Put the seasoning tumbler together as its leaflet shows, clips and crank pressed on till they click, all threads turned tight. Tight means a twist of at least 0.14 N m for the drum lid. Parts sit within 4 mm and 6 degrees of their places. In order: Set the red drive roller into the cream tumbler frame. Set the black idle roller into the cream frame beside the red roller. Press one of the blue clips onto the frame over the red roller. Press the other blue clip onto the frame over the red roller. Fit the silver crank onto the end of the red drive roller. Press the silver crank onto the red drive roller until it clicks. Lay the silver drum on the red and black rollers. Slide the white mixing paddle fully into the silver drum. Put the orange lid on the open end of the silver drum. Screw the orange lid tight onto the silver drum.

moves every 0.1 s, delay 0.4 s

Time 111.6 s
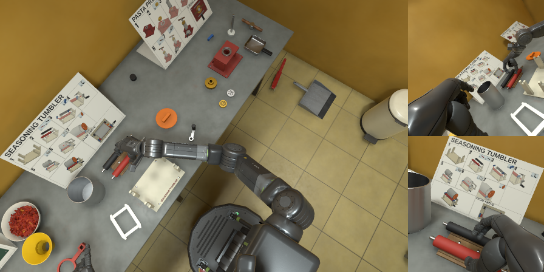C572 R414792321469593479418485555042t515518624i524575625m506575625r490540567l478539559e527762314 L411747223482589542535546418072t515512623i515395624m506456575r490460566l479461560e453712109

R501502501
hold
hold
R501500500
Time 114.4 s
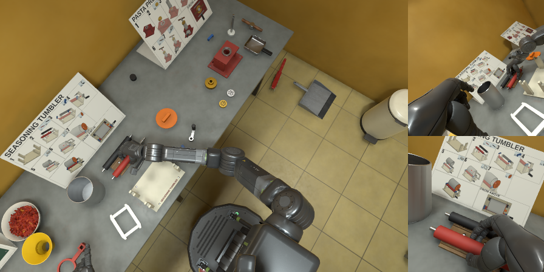C572 R413802320469593479419485556026t515525625i524566625m506566625r490540566l478539559e527764312 L411747223482589543535546418072t515512623i515395624m506456575r490460566l479461560e453712109

Rm500488496r500500497l501501498
Rt501522493i499487496r500500497l500500498
hold
Rr500501497l500501498
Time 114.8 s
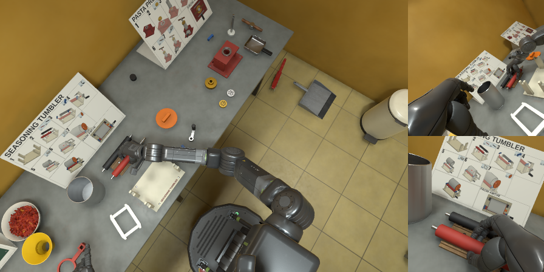C572 R413802320469593479419485556022t516529623i523566625m506565624r490540562l479539556e527764312 L411747223482589543535546418072t515512623i515395624m506456575r490460566l479461560e453712109

hold
hold
hold
R501495501t502523492i498489496r499501499l500501499
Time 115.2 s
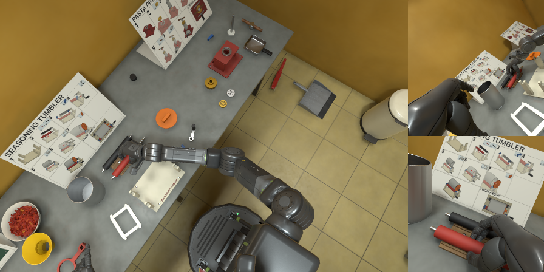C572 R413802320469593479419485556022t515528624i524565625m506565625r490540559l479539553e527764312 L411747223482589543535546418072t515512623i515395624m506456575r490460566l479461560e453712109

R501491501
R501482500
R502473499r500502499l500501500
R505461498
R508454496
R515453490
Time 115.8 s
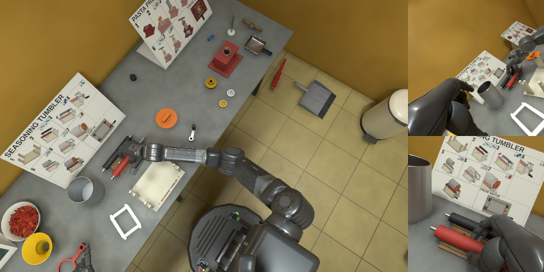C572 R413801320469593479418485556022t515528624i523565625m506565625r490541557l479541551e527763312 L411747223482589542535546418072t515512623i515395624m506456575r490460566l479461560e453712109

R523457485
R533469477e521503510
R542479471
R549490465500499500500
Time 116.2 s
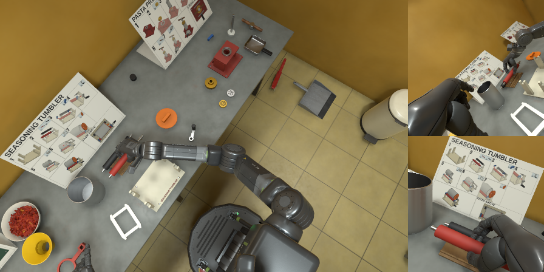C572 R414788319469593479419485556022t515528624i523565625m506565625r490543556l478542551e527761315 L411747223482589543535546418072t515512623i515395624m506456575r490460566l479461560e453712109

R553496463
R553501463
R550504465
R543506470499499499500
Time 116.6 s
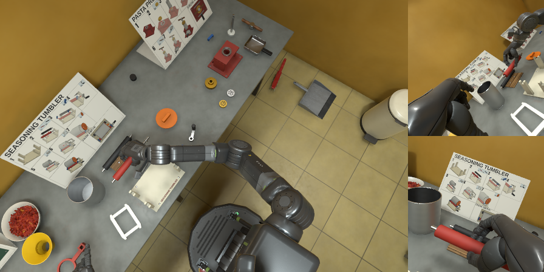C572 R423776313468593479419485556022t515528624i523565625m506565625r490543556l478542551e534762319 L411747223482589543535546418072t515512623i515395624m506456575r490460566l479461560e453712109

R534508477e526507498
R523508485
R515507490
R508504495
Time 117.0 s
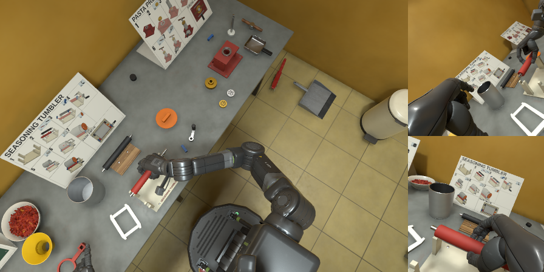C572 R445775298468593480419484556022t515528624i523565625m506565625r490543556l478542551e548769318 L411747223482589543535546418072t515512623i515395624m506456575r490460566l479461560e453712109

hold
hold
hold
hold
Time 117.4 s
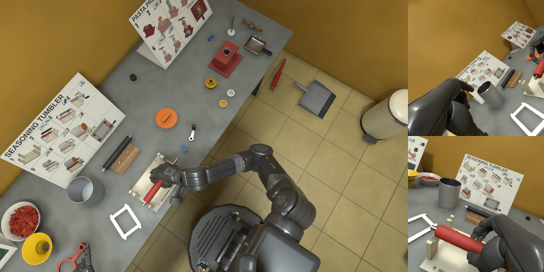C572 R455778291469593479418485555022t515528624i523565625m506565625r490543556l478542551e556771317 L411747223482589543535546418072t515512623i515395624m506456575r490460566l479461560e453712109

hold
hold
R501498501
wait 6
Rt501523493i499489497
hold
hold
hold
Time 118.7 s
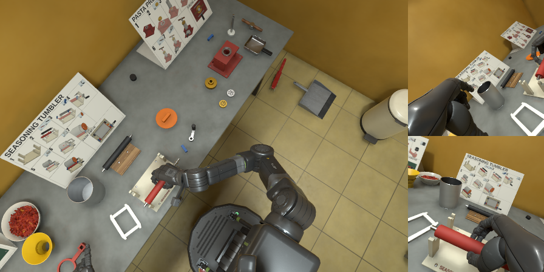C572 R456778291469593479418485555022t515528624i523565625m506565625r490543556l478542551e557771317 L411747223482589543535546418072t515512623i515395624m506456575r490460566l479461560e453712109

hold
hold
hold
hold
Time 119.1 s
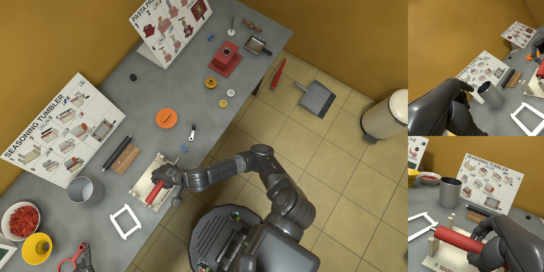C572 R456778291469593479418485555022t514528624i524565625m506565625r490543556l478542551e557771317 L411747223482589543535546418072t515512623i515395624m506456575r490460566l479461560e453712109

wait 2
R502501501
R502503501
R502506501
R502507501
R502509500
R502510500
R501510500
